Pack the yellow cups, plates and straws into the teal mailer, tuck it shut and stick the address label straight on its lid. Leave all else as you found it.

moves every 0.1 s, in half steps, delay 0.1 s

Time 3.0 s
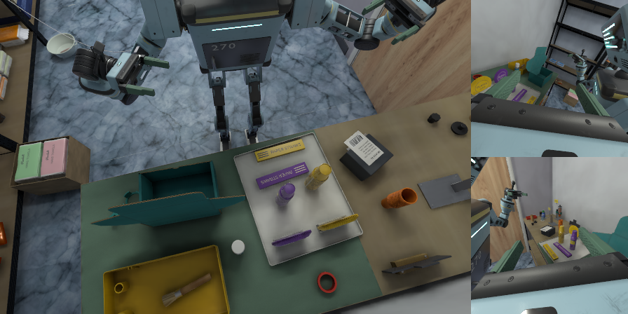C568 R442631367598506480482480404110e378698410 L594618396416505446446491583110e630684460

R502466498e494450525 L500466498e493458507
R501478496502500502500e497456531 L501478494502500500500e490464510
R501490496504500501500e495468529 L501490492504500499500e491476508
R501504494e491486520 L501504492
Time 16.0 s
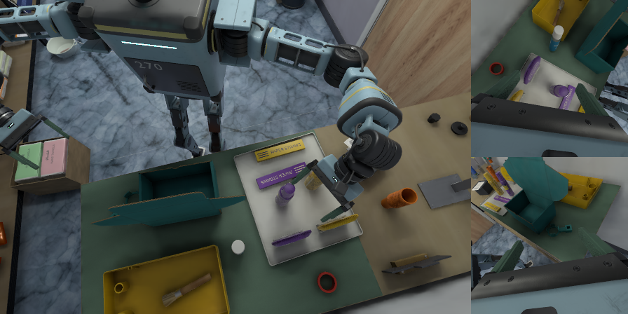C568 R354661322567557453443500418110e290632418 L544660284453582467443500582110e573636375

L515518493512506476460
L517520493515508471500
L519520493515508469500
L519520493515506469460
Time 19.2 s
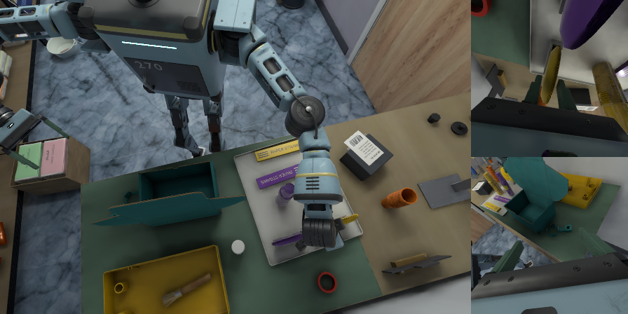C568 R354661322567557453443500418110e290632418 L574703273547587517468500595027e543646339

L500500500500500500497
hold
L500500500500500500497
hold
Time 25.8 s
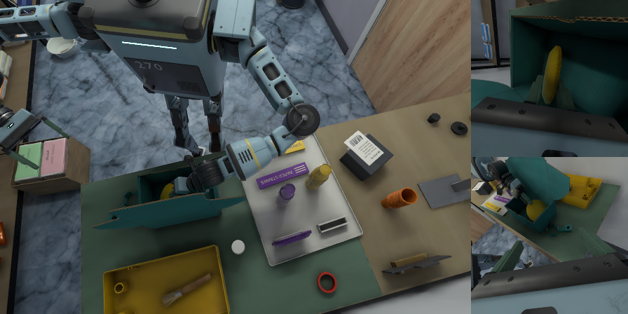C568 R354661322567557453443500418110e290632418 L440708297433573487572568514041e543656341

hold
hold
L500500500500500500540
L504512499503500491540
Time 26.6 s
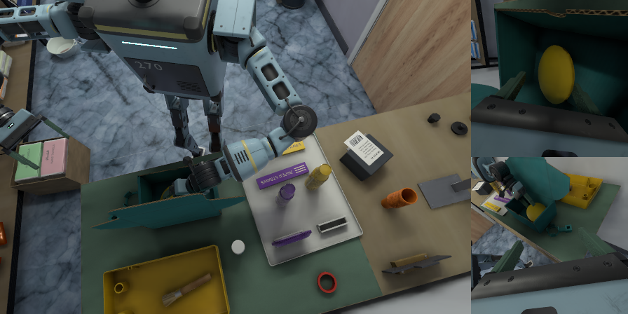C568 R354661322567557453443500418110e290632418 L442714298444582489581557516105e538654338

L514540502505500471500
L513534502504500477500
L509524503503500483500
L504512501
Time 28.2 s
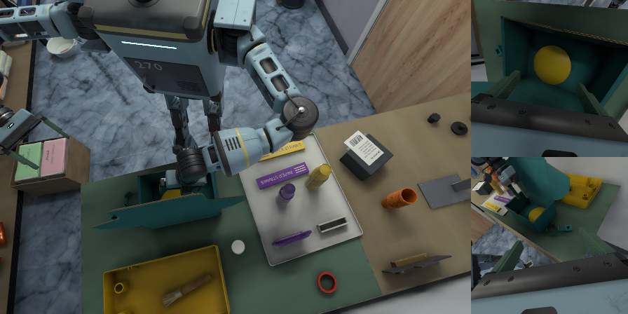C568 R354661322567557453443500418110e290632419 L448691301462592494590538522110e540639337

L553482523520474509500
L553494523522474510500
L552502521522474510500
L552502521522472508460
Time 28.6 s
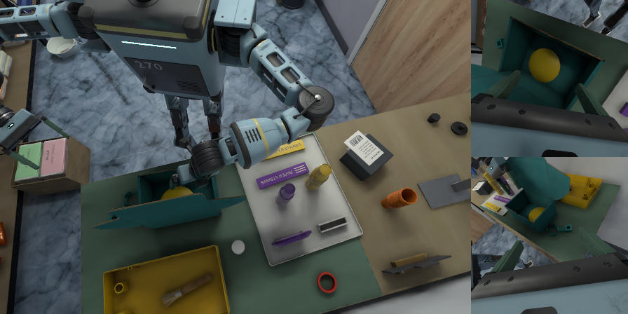C568 R354661322567557453443500418110e290632419 L459687306457590500581539544099e551640345

L552502521522472508467
L552500521522474508500
L552500519520474509500
L552500519520474509500
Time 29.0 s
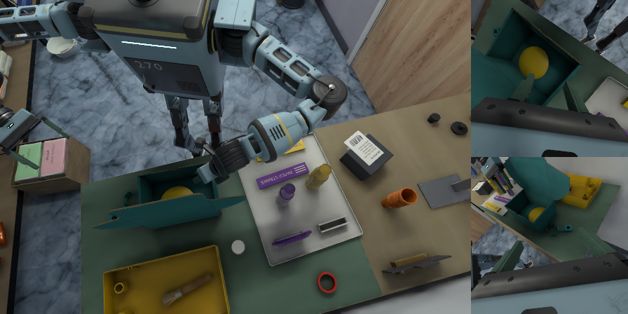C568 R354661322567557453443500418110e290632419 L471687311450587505567535566059e561641355

L550502522522474508500
L550500522522474508500
L552500519522474508500
L552500519520474509500
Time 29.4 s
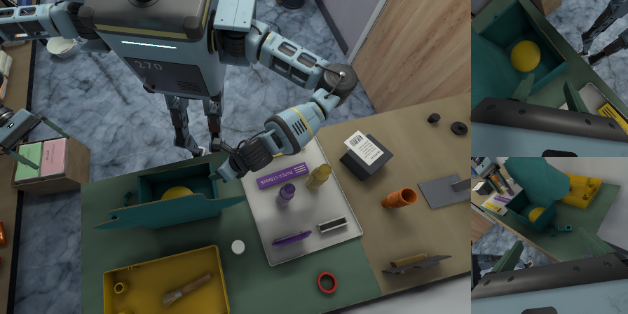C568 R354661322567557453443500418110e290632419 L482687315443582507550527582059e569641366

L548500518520474509500
L541500515517478507500
L534500510513484506500
L524500508509488503500
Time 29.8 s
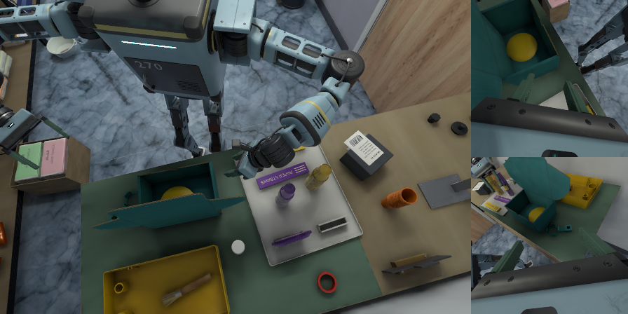C568 R354661322567557453443500418110e290632419 L492687319437578507533518593059e574640375

L511500504504494501500
hold
hold
hold
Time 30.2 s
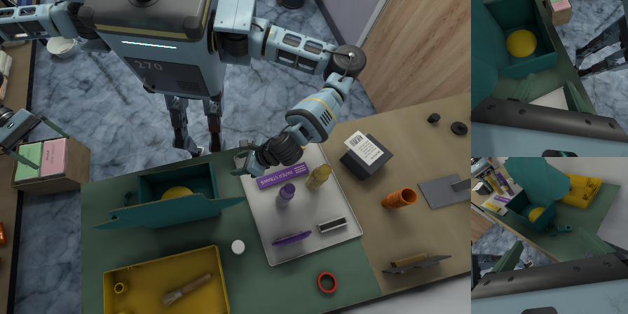C568 R354661322567557453443500418110e290632419 L494687320436577507529515594059e574640377

B500498504
B499493516
B498487533
B498480549
B498475560
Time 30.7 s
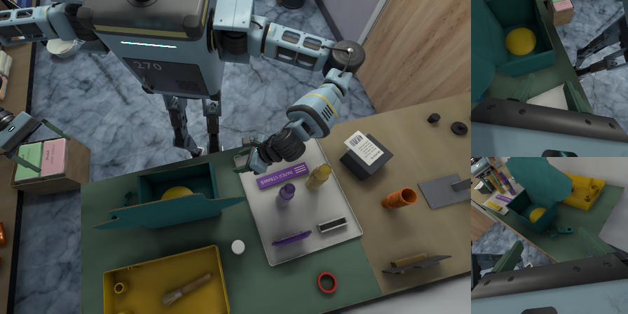C568 R358661317570557458448500414110e287632407 L498688325436577503523515596059e573640391

B498473566
B497473566
B497475561
B498479552
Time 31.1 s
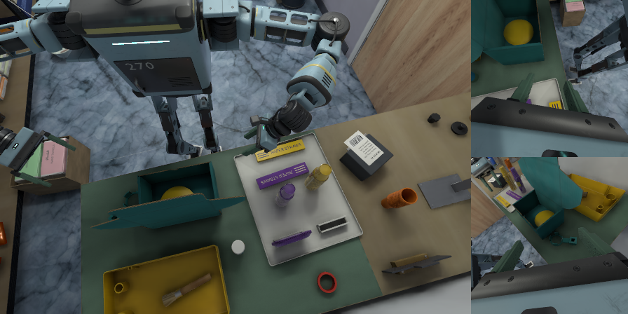C568 R368661307577557472466500406110e281632381 L504687341436577490504515599059e565640421

B499485538
B499492521
hold
hold
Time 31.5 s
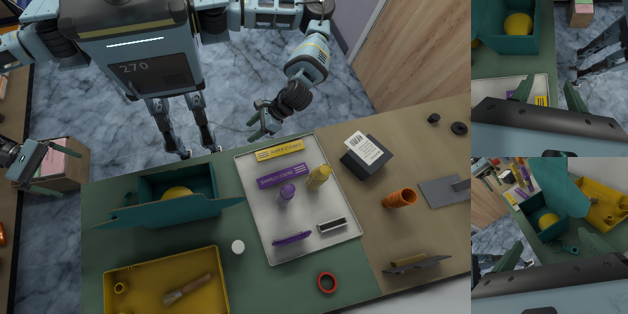C568 R374661302580557480475500403110e281632371 L506687350438577484494515599059e561640432

hold
hold
hold
hold
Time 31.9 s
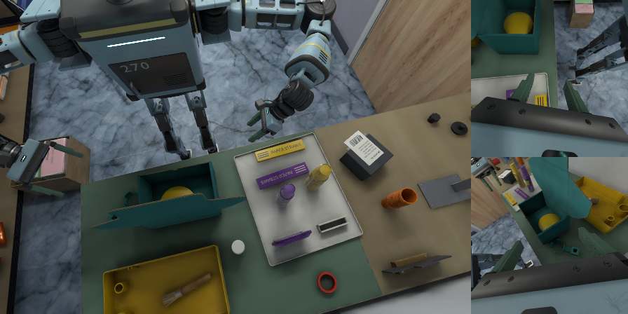C568 R374661303580557480475500403110e281632371 L506687349438577484494515599059e561640431

hold
hold
L515524495503494504500
L532550488507488507500
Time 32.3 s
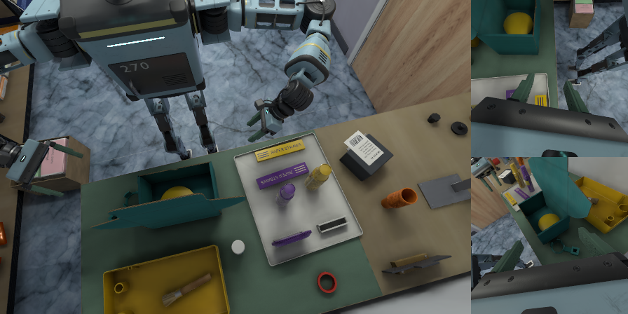C568 R374661303580557480475500403110e281632371 L507688349438576484494515599059e561640431

L546570486510484510500
L550578483512482512500
L550580483512482510500
L546572484510484508500
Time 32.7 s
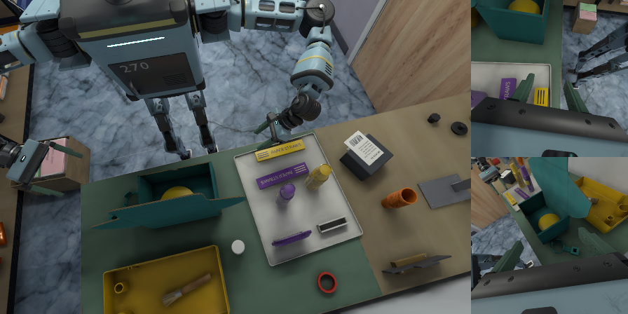C568 R374661303580557480475500403110e281632371 L517703346434573482481506598059e561644428

L536554488507488507500
L525536492505492505500
L511518496
L504508499502498500500
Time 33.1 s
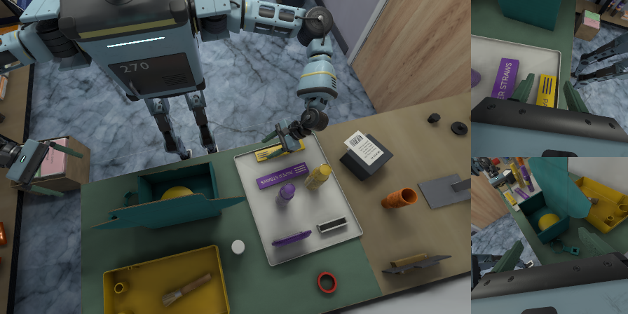C568 R374661303580557480475500403110e281632371 L524713344432571481473501596059e560647426

L500500500
hold
L500502500500500500497
L504514501500498500500
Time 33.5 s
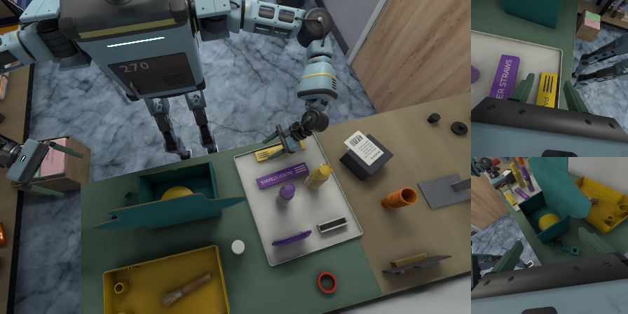C568 R374661303580557480475500403110e281632371 L524714344432571481472500596059e560647425

L507528505500496500497
L505536505500494500500
L501538504
L498532502
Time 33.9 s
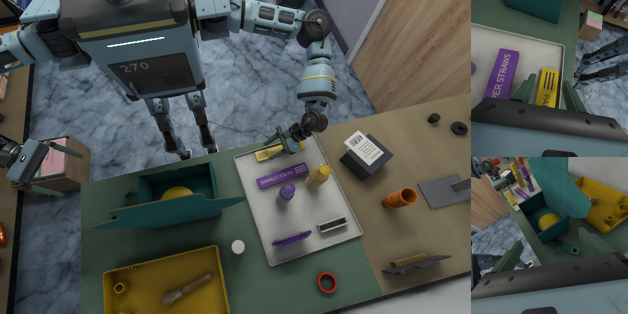C568 R374661303580557480475500403110e281632371 L525720345433571479470500595053e560649425

L500526500
L500518500
L500512500
L502506498
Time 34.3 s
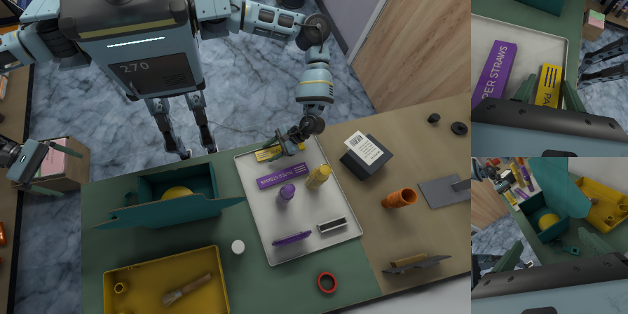C568 R374661303580557480475500403110e281632371 L525725345433571479470500595053e560651424

L501502496
L501502492
L502502489
L504502489
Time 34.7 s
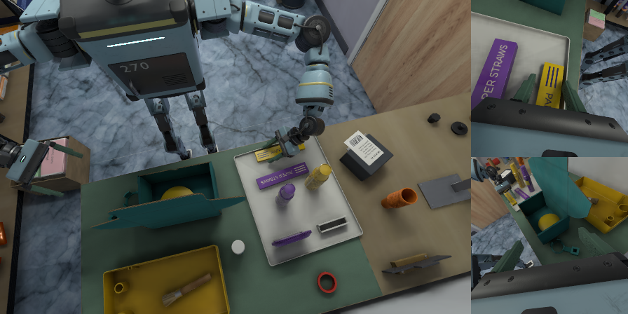C568 R374661303580557480475500403110e281632371 L525726344433571479470500595053e559652422

L504500489
L501500494
hold
hold
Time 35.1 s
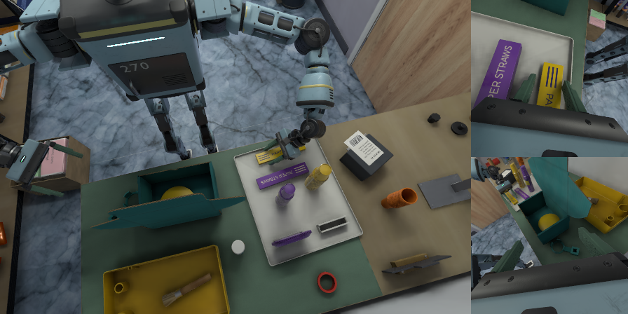C568 R374661303580557480475500403110e281632371 L526726342433571479470500595053e559652421

L500506500e500494498
L500510500498498500497
L500508500
L500506502500500500497
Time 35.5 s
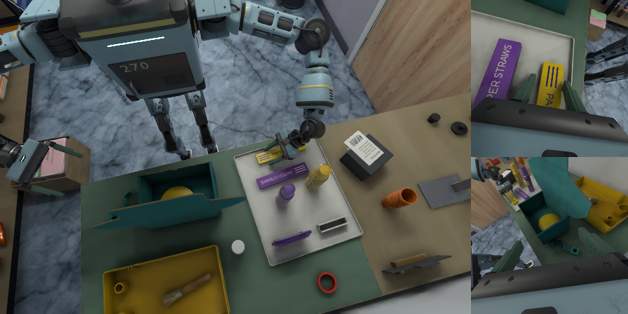C568 R374661303580557480475500403110e281632371 L526727342433571478469500595050e559652421

L500502500
L500502500500500500497
hold
L500500500500500500497
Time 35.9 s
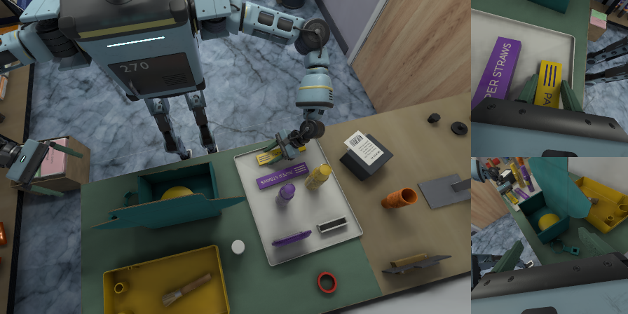C568 R374661303580557480475500403110e281632371 L526728342433571478469500595044e559652421

hold
L500500500500500500497
hold
L500484500
L500458500
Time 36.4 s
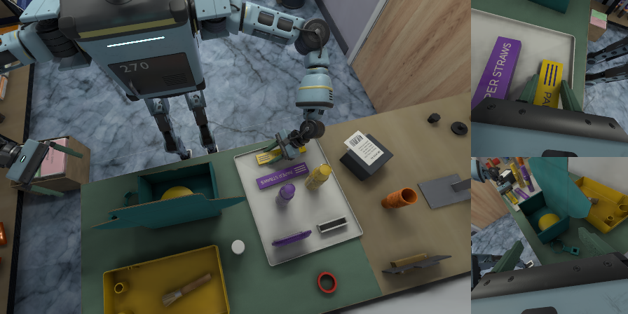C568 R374661303580557480475500403110e281632371 L526728342433571478469500595042e559652421

L498434498
L487420498500502500500
L475412496502504500500
L460410493502506500500
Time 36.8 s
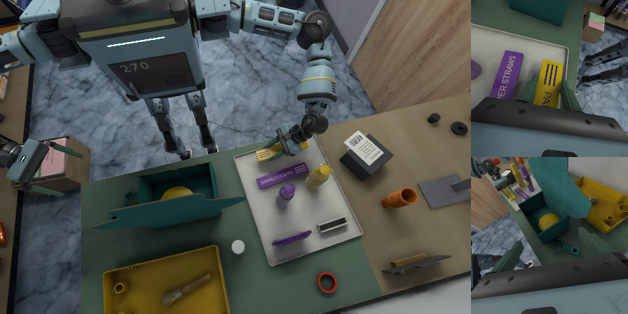C568 R374661303580557480475500403110e281632371 L524713342433571478470500595042e560646425

L447416487500508500500
L436424481500508500500
L423442475500506500500
L413466467e491498451
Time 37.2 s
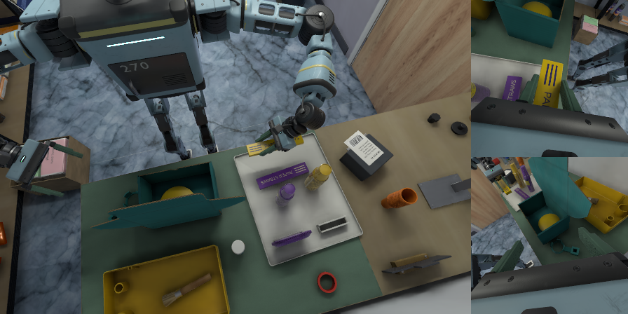C568 R374661303580557480475500403110e281632371 L511696338432571482475500597042e560644421

L406484460500502500500e487500439
L405494456500502500500e484504430
L405500456500502500500e479508428
L405500458500502500500e473508426
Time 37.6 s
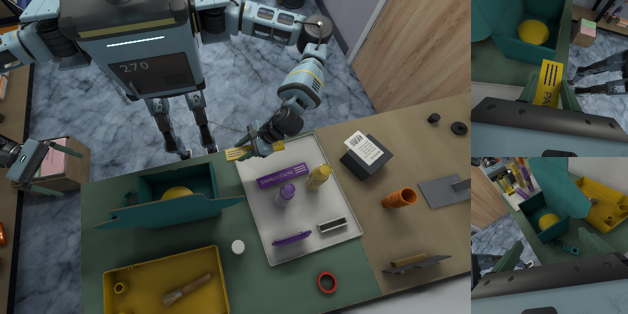C568 R374661303579557480475500403110e281632371 L491693329431571484476499597042e556645407

L405496458498502500500e467504427
L405502458e462506423
L405502456500502500500e458506422
L407500455e452504423
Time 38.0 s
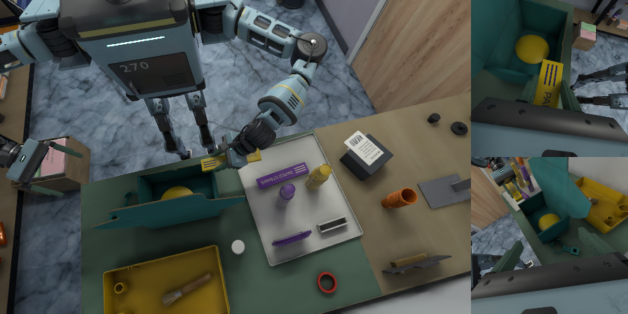C568 R374661303580557480475500403110e281632371 L470693320431571485478500598042e548646390

L405496456498502500500e446500426
L405500458
L403502458500502500500
L403502458
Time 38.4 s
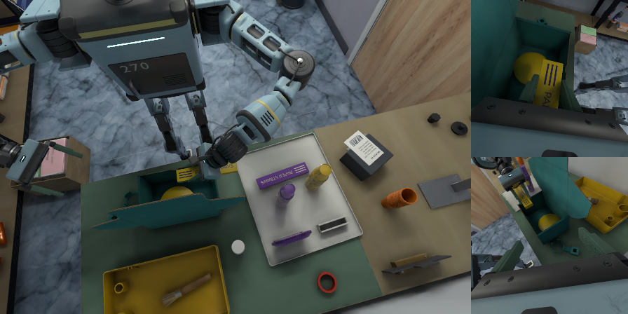C568 R374661303580557480475500403110e281632371 L450693311431571486480500598042e535646374

L410512463
L418528472
L432534481
L453528488498500500500
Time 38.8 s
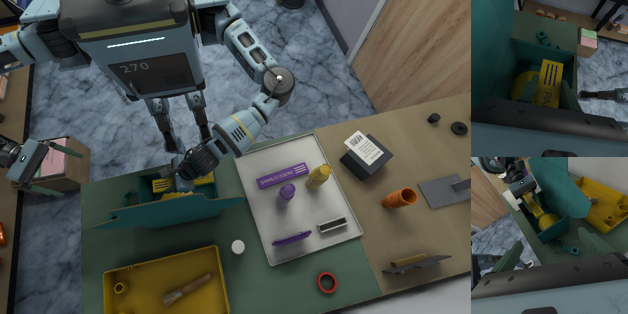C568 R374661303580557480475500403110e281632371 L431697303431571487480499598042e521649364

L475520494
L490510500
hold
hold
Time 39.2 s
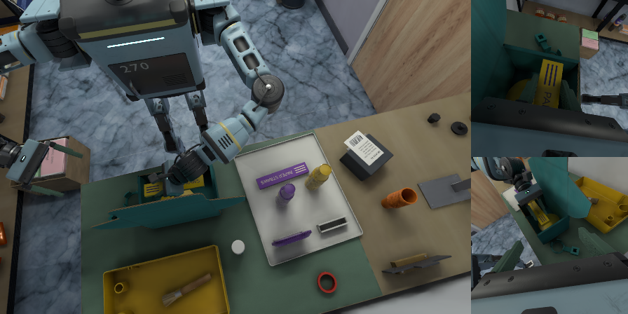C568 R374661303580557480475500403110e281632371 L426700302430570486480500598042e518651362

L502526500
L502552498e490522502
L500570500e486532500
L500568498
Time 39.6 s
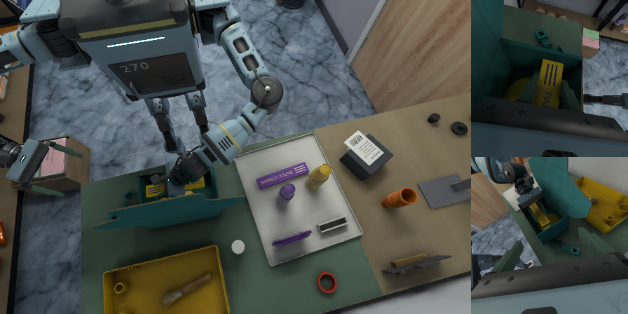C568 R374661303580557480475500403110e281632371 L426707302431571486480500598042e517655363

L500572502
L500554498
L500542500
L500532500500500500514
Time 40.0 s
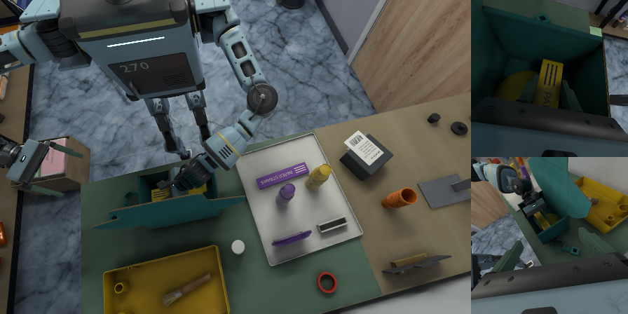C568 R374661303580557480475500403110e281632371 L426721302431571486480500598042e514663364

L500518500
hold
hold
hold
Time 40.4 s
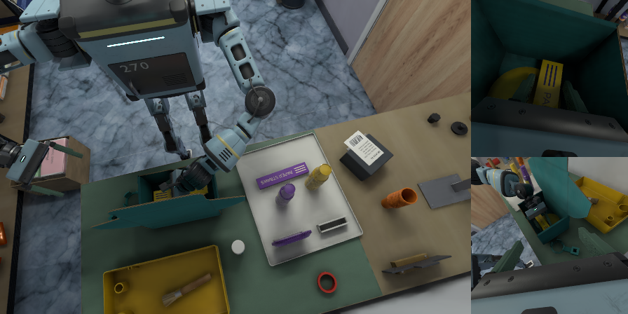C568 R374661303580557480475500403110e281632371 L426724302431571486480500598056e514664364

hold
L502470500
L502436500
L500410498
L502404502500502500525
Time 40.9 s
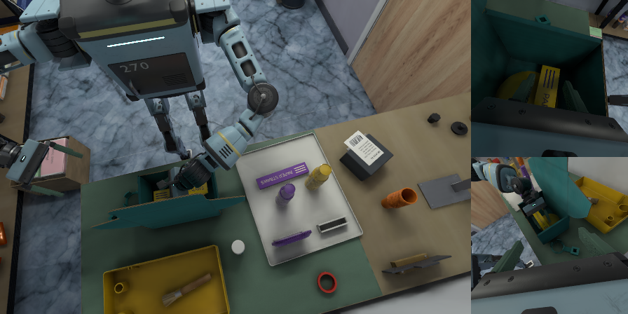C568 R374661303580557480475500403110e281632371 L426712302431571486480500598056e516658363

L515400503500500500500
L532406507500498500500
L561432512500496500500e553456527
L586458517500494502500
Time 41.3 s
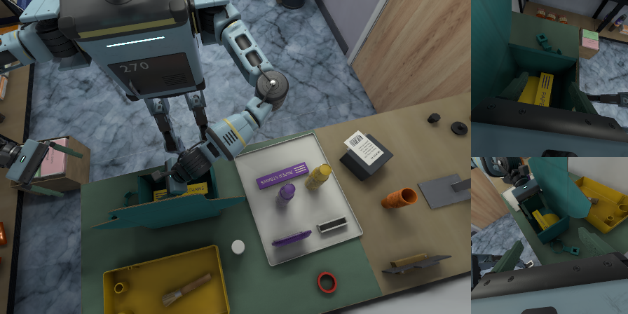C568 R374661303580557480475500403110e281632371 L433693303431570484479501598081e525647366

L599482519500494502500
L603492521498492502500
L603494521498492502500
L601494521501494504500
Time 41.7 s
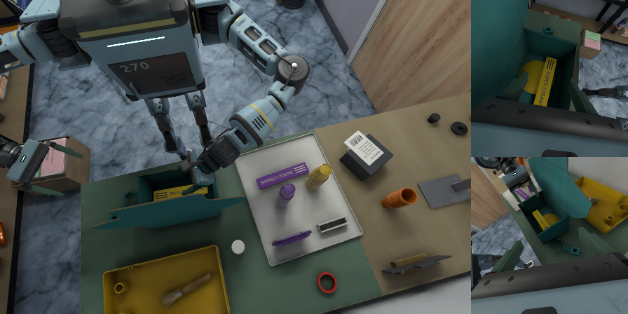C568 R374661303580557480475500403110e281632371 L455690308431569480473501596081e540646379

L603494521501494504500
L601498523498492502500e549496569
L600500525498490502500e545494571
L600502525498490502500e539498570
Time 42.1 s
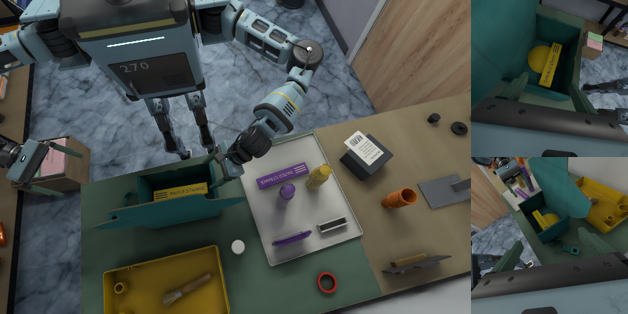C568 R374661303580557480475500403110e281632371 L477690313431567475467501594081e551646394

L600506527498490502500e535500573
L601510529499488504500e531500574
L597510530499488504500e525498571
L599512531497486505500
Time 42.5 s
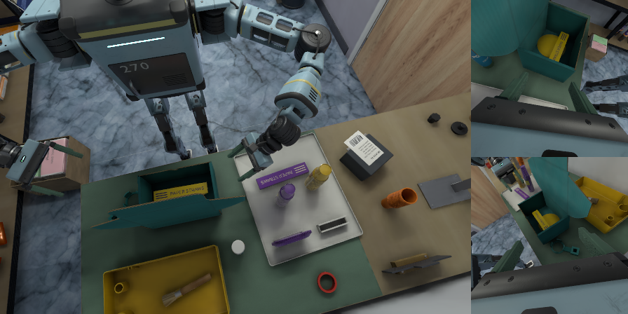C568 R374661303580557480475500403110e281632371 L499691319431565468459502591081e557646410

L599512531497486505500
L599516531499486504500
L599512531499486504500
L599514531499486504500
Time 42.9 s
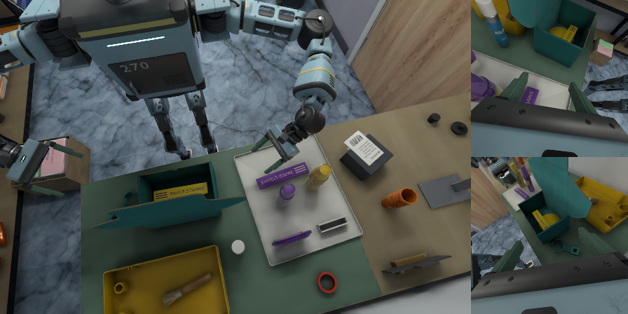C568 R374661303580557480475500403110e281632371 L518694325433563460450502587081e560645420

L599514531499486504500
L597514532497486505500
L597512532497488505500
L599512531499486504500
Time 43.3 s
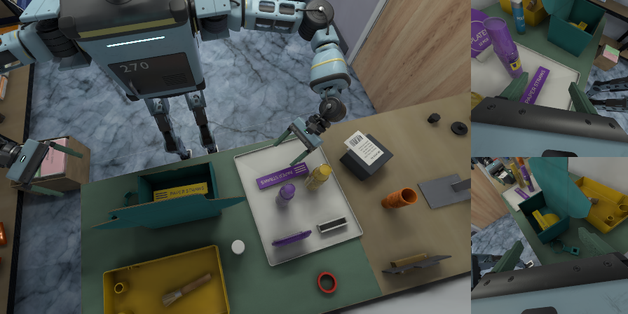C568 R374661303580557480475500403110e281632371 L542697333436560451441502581081e561644432

L598514527499486504500
L597518522497486505500
L592526494497482505500
L583534465497480505500e496526444
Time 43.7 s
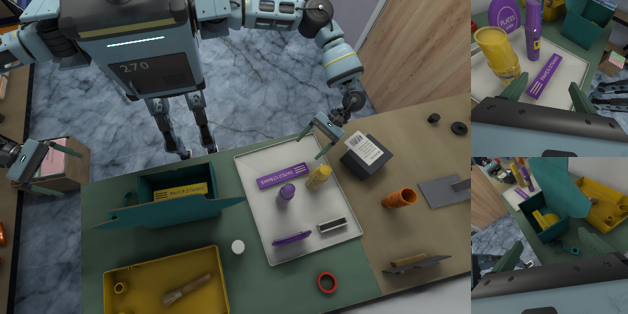C568 R374661303580557480475500403110e281632371 L563700337440556443432501573081e561645432

L563540440497482505500
L544536429497484505500
L526532439498486502500
L517522456500490502500
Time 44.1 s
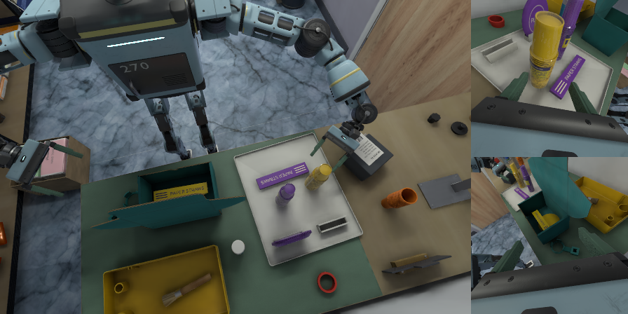C568 R374661302579557480475500403110e281632371 L574708325446553435424500564081e558653416

L508510478
hold
hold
hold
L485514484500500500497
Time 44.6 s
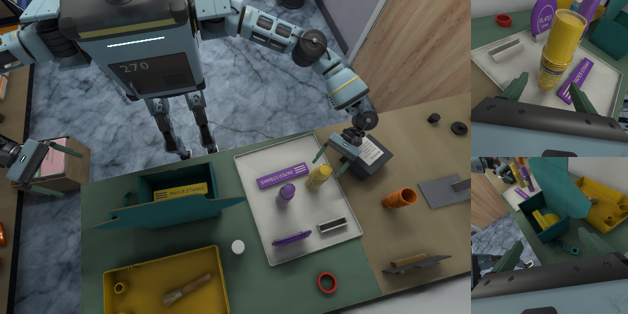C568 R374661303580557480475500403110e281632371 L575710322446553434422500563081e556655412

L470528471
L463534462
L467530465500500498497
L475524472
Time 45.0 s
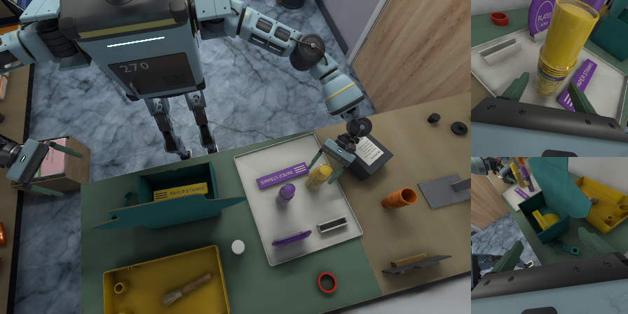C568 R374661303580557480475500403110e281632371 L570715316446553434422500563075e554658407

L482518479500498500497
L490510488
L495504495500500500497
hold
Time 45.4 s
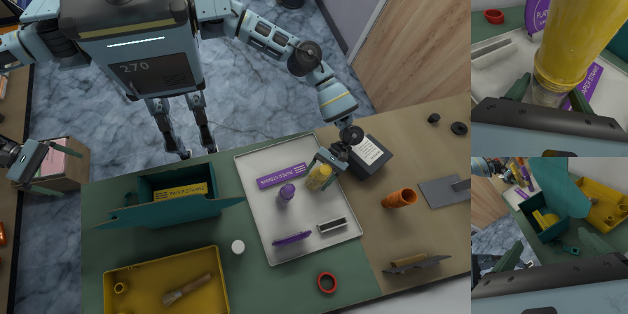C568 R374661303580557480475500403110e281632371 L566718312447553434422500562069e553660405

L500500500500500500497
hold
L500500500500500500497
hold
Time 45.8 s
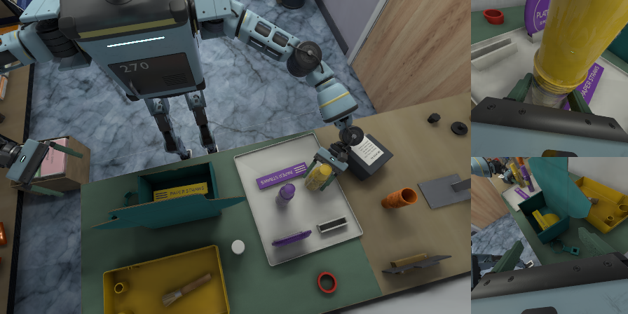C568 R374661303580557480475500403110e281632371 L566718312447553434422500563063e553660405

L500500500500500500497
hold
L500500500500500500497
hold
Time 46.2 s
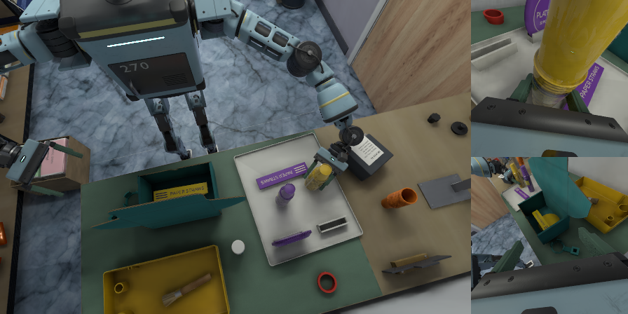C568 R374661303580557480475500403110e281632371 L566718312447553434422500563057e553660405

L500500500500500500497
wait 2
L500500500500500500497
L500482502
L500456502
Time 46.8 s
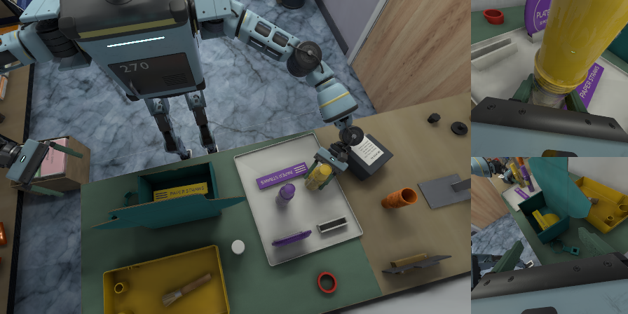C568 R374661303580557480475500403110e281632371 L566717312447553434422500563055e553659406

L504436511503502493500
L503434528507506484500
L504442544512508476500
L503454554515510471500
